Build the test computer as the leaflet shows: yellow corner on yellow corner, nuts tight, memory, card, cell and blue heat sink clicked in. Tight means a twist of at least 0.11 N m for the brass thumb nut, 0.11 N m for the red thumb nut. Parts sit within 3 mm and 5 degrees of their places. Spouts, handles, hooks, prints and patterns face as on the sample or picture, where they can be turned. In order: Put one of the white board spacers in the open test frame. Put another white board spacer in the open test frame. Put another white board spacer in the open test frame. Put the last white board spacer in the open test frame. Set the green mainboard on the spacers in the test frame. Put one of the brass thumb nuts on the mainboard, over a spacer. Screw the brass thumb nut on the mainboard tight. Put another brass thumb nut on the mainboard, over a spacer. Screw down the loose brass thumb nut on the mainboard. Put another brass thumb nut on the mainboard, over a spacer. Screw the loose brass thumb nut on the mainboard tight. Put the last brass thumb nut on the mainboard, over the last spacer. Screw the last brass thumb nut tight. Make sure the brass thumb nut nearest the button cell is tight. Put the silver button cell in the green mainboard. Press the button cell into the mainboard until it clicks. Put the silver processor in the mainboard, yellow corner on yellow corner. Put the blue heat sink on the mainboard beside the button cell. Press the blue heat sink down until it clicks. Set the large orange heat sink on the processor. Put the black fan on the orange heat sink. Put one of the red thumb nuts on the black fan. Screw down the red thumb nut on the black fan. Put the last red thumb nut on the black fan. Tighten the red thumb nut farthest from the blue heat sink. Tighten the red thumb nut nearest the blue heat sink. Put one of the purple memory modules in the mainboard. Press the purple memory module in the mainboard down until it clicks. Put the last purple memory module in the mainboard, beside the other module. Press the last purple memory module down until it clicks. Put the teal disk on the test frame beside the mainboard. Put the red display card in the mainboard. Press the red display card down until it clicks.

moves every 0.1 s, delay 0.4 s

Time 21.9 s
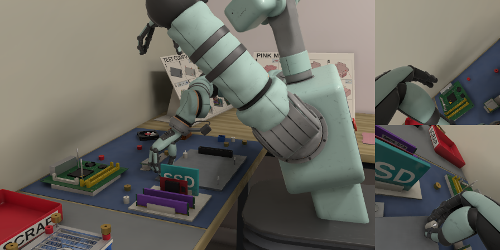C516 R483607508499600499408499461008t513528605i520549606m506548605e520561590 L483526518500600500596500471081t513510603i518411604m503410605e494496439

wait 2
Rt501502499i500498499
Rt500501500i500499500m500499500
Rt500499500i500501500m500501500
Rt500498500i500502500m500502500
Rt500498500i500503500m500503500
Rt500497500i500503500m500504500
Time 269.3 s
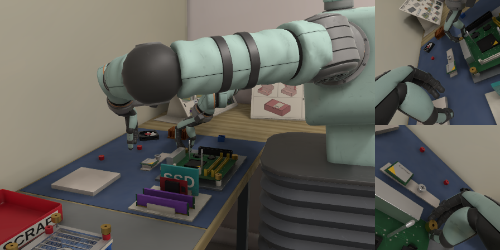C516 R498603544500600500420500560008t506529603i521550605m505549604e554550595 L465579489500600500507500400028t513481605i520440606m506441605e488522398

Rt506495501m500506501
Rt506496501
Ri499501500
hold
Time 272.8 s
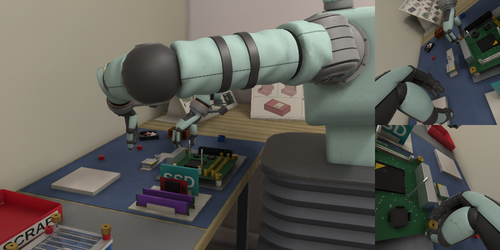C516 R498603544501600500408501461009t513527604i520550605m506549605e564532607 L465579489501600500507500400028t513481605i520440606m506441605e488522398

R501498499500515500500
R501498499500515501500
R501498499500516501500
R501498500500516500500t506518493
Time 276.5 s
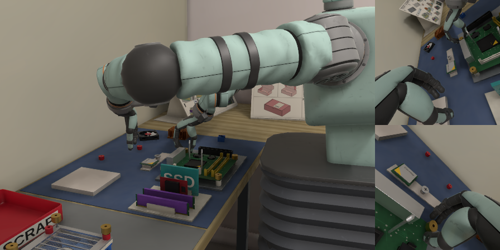C516 R498601544500600500415500552023t512522604i520557605m506557605e555548596 L465579489501600500507500400028t513481605i520440606m506441605e488522398

R492485499
R497492500
hold
R501498500
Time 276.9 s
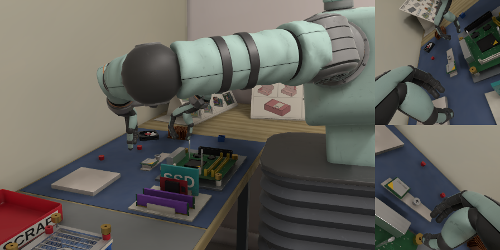C516 R493590544500600500413500549028t512519604i520559605m506560605e552542597 L465579489501600500507500400028t513481605i520440606m506441605e488522398

hold
hold
Rt500497501i499505501m499496499
Rt500488502i497514502m499486490
Rt500478501i496524500m499477473
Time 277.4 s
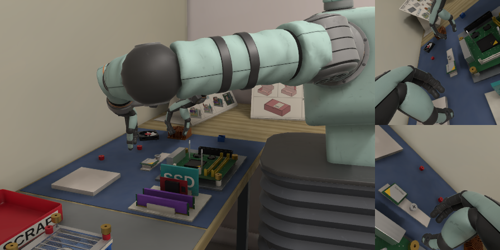C516 R493589544500600500413500549028t512519604i520560605m506560605e551541597 L465579489501600500507500400028t513481605i520440606m506441605e488522398

Rt501475499i494524498m500480464
Rt501480497m500490471
Rm501498483
Ri498503499m500500493
Rm500500496
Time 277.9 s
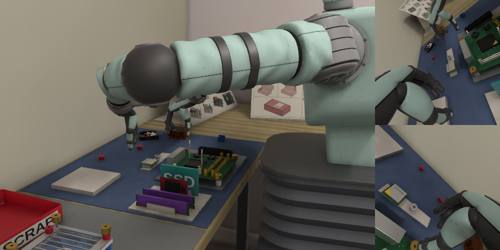C516 R493589544500600500413500549047t512500606i516581606m504538581e551541597 L465579489501600500507500400028t513481605i520440606m506441605e488522398

hold
R500499500t500508501i500498501
R495502500500499500500t500511498i500492501
R489505499500498501500t500514494i500489497
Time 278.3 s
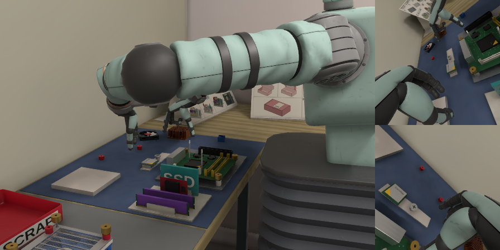C516 R493589544500600500413500549061t513489603i513589604m505536563e551541597 L465579489501600500507500400028t513481605i520440606m506441605e488522398

R481509499500496501500t500513488i500488493
R474513499500494501500t500511488i500488486
R474517499500494501500t500511492i500490489e491505490
R477519499501494501500t501510496i501490493
R485517499501495501500t500505499i500498498
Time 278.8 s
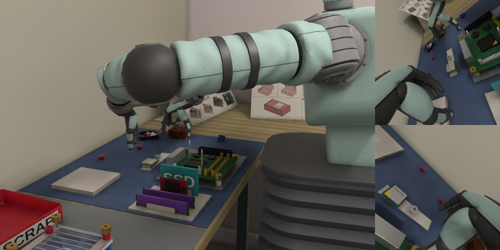C516 R489591544500600500412500547043t513502601i513579604m505536563e550543595 L465579489500600500507500400028t513481605i520440606m506441605e488522398

R494514499500497501500t500504499i501495499m500500499
R499507500t500499500i500498500
Rt500502500i500495500
hold
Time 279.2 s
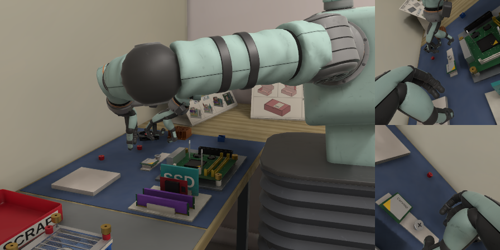C516 R477600543500600501408499538023t514516591i513565591m505536563e547546591 L465579489501600500507500400028t513481605i520440606m506441605e488522398

Rt500500499i500498500
R501499499t500499500m500500501
R501505500t500501499i500497499m501500500
R501510500t500508498i501491497m500500498
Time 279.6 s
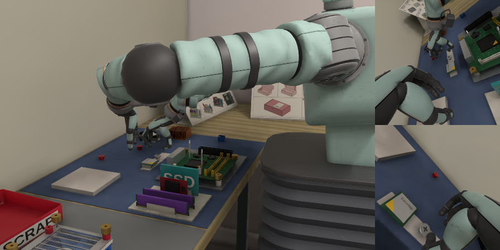C516 R477602543499600501407499537020t514516591i514562591m505536562e547547591 L465579489500600500507500400028t513481605i520440606m506441605e488522398

R501511500t500501500i500499500m500501500
R501509500i499503501m500500501
R501507500i499505502
R501505499
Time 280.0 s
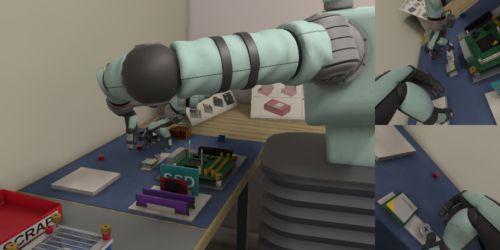C516 R477604543499600501407499537018t513517590i514560591m505536562e548548590 L465579489501600500507500400028t513481605i520440606m506441605e488522398

hold
hold
R501499500
hold
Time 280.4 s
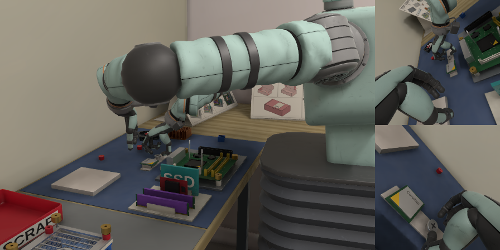C516 R476609543499600501407499537018t513518590i514560591m505536563e548550589 L465579489501600500507500400028t513481605i520440606m506441605e488522398

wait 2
Rt501505500i501495500
hold
Ri501495500
Ri500495500
Rt500502500i500495500
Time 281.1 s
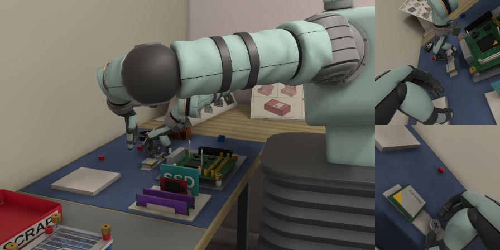C516 R477609543499600500407499537015t514520590i514558592m505536563e548551589 L465579489501600500507500400028t513481605i520440606m506441605e488522398

Ri500495500
Rt500503500i500495500
Rt500500499i500499499m500500499
Rt500502499i500497498m500500498
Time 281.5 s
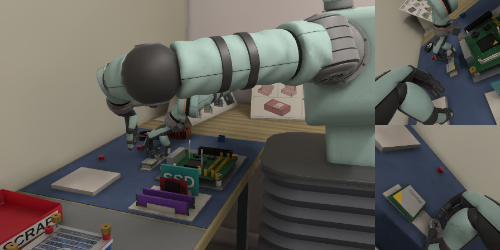C516 R477609543499600501407499537009t514523590i515553592m505536563e548551589 L465579489501600500507500400028t513481605i520440606m506441605e488522398

Ri501497498m500500497
Rt501504499i501496498
Rm500500497
Rm500500497
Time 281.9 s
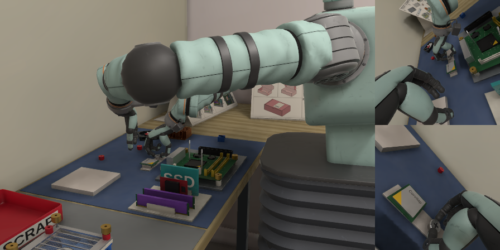C516 R477609543499600501407499537008t514523590i515552592m505536562e548551589 L465579489501600500507500400028t513481605i520440606m506441605e488522398

hold
Rm500500498
R501499500
hold
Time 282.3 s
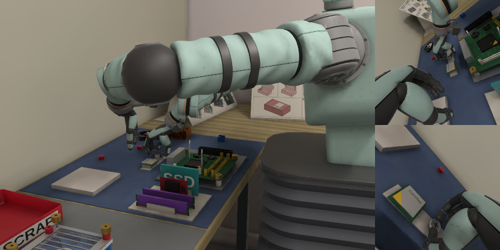C516 R477609543499600500407499537007t515524590i515552592m505536558e548551589 L465579489501600500507500400028t513481605i520440606m506441605e488522398

R501498500
hold
R501493500
R501485500500499501500
R503475499500494501500
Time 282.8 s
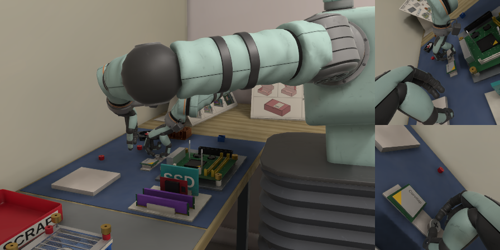C516 R477609543499600500407499537007t515524590i515552592m505536556e548551589 L465579489501600500507500400028t513481605i520440606m506441605e488522398

R507464498500486500500
R513461497500479499500e507470520
R521465494500474500500
R527473492500472500500
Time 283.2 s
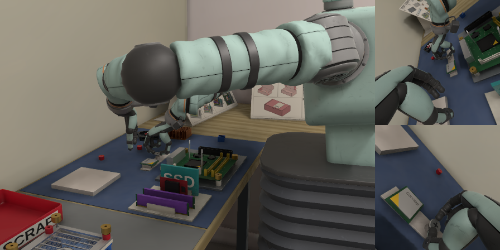C516 R477605543498600500406498535007t515524591i515552592m505536556e549548592 L465579489501600500507500400028t513481605i520440606m506441605e488522398

R530481491500472499500
R531488491499471499500
R532493491499471500500
R532498491500471500500
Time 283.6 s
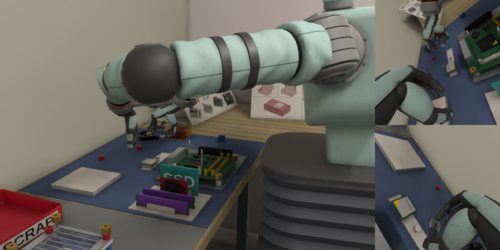C516 R484590541498600500400498502007t515524591i515552592m505536556e554536601 L465579489501600500507500400028t513481605i520440606m506441605e488522398

R532501490500471499500
R532505490500471499500
R533511490499471500500
R530519490499472500500
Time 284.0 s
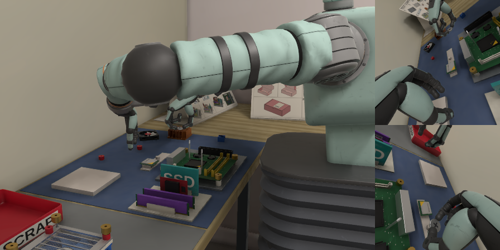C516 R497586537498600500409498460007t515524591i515552592m505536556e563530607 L465579489501600500507500400028t513481605i520440606m506441605e488522398

R525528492500474499500
R518530494500480499500
R509525497499487500500
R504516499500492500500
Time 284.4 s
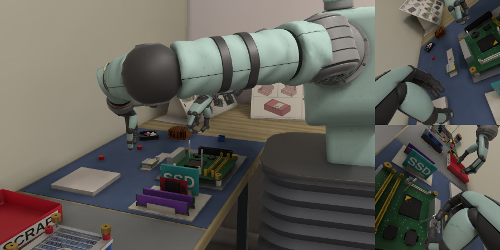C516 R511590533498600499435498424007t515524591i515552592m505536556e568528609 L465579489501600500507500400028t513481605i520440606m506441605e488522398

R502506499
R501500499
hold
hold
